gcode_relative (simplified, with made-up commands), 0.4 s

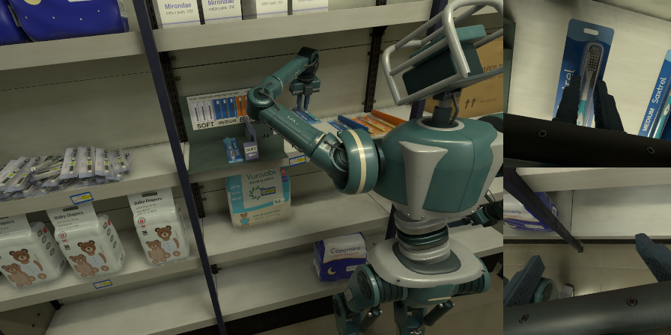R 223 -356 791, 60 23 -77, 35 -94 0, 110. L 489 247 1261, 26 4 -97, 14 -99 0, 17. Base. Camera -589 492 1595, 88 -1 -48, -6 -99 -9

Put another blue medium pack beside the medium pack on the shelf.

T2 G91 G1 X30.7 Y-85.1 Z-18.0 A0.0 B0.0 C0.0 S14.5
